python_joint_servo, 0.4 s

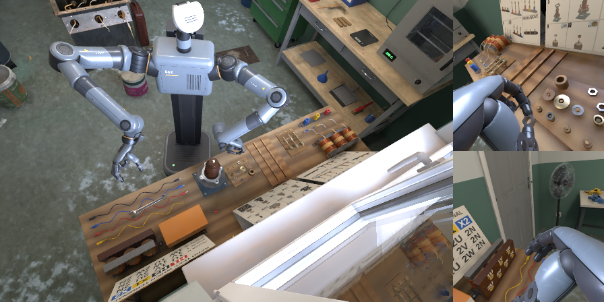R joints 112 82 -114 123 -131 63 -28, 578 -214 324, 55 34 -76, 52 -86 -1, 72, tips 17 2 124, 28 91 125, 6 91 124, -13 40 66. L joints 82 69 -117 124 -121 86 -1, 350 295 100, 14 1 -99, 10 -99 0, 4, tips 17 -31 107, 25 -58 109, 6 -45 63, -14 -42 57. Torso joints 744. Base. Camera 987 66 1344, -46 13 -88, 4 99 12
right.servo_j([1.958, 1.427, -1.982, 2.148, -2.291, 1.093, -0.485])
right.gripper.move(0.072)
right.move_thumb(0.017, 0.002, 0.124)
right.move_index(0.028, 0.091, 0.125)
right.move_middle(0.006, 0.091, 0.124)
right.move_ring(-0.013, 0.040, 0.066)
left.servo_j([1.434, 1.213, -2.034, 2.160, -2.112, 1.493, -0.024])
left.gripper.move(0.004)
left.move_thumb(0.017, -0.031, 0.107)
left.move_index(0.025, -0.058, 0.109)
left.move_middle(0.006, -0.045, 0.063)
left.move_ring(-0.014, -0.042, 0.057)
torso.move(0.744)
base.move(0.000, 0.000, 0.000)

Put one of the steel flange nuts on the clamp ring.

right.move_thumb(0.017, 0.003, 0.124)
right.move_index(0.027, 0.091, 0.125)
left.servo_j([1.466, 0.978, -1.872, 2.002, -1.745, 1.642, 0.220])
left.gripper.move(0.000)
left.move_thumb(0.017, -0.037, 0.106)
left.move_index(0.024, -0.053, 0.107)
left.move_ring(-0.013, -0.042, 0.057)
